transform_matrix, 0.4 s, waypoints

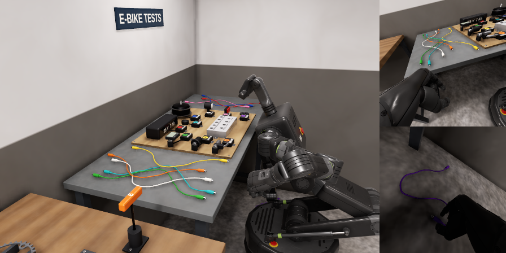R 131 -355 33, 5 14 -99, -33 -93 -15, 11, tips 15 29 124, 15 66 126, 6 44 74, -10 40 66, -21 39 60. L 124 621 844, 4 -42 -91, -100 -9 0, 10, tips 15 -29 125, 15 -64 126, 6 -44 74, -10 -40 66, -21 -39 60. Base. Camera 21 1519 1421, 35 -87 -35, -93 -36 -2
right matrix: 0.943 -0.329 0.053 0.131 -0.333 -0.932 0.141 -0.355 0.003 -0.151 -0.989 0.033; gripper: 0.011; thumb: 0.015 0.029 0.124; index: 0.015 0.066 0.126; middle: 0.006 0.044 0.074; ring: -0.010 0.040 0.066; little: -0.021 0.039 0.060
left matrix: 0.082 -0.996 0.038 0.124 -0.902 -0.090 -0.422 0.621 0.424 0.001 -0.906 0.844; gripper: 0.010; thumb: 0.015 -0.029 0.125; index: 0.015 -0.064 0.126; middle: 0.006 -0.044 0.074; ring: -0.010 -0.040 0.066; little: -0.021 -0.039 0.060
base: 0.000 0.000 0.000

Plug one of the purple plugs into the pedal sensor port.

right matrix: 0.943 -0.328 0.055 0.132 -0.333 -0.932 0.142 -0.355 0.004 -0.152 -0.988 0.021; index: 0.016 0.066 0.126
left matrix: 0.082 -0.996 0.038 0.125 -0.902 -0.090 -0.422 0.621 0.424 0.000 -0.906 0.844; little: -0.021 -0.039 0.059
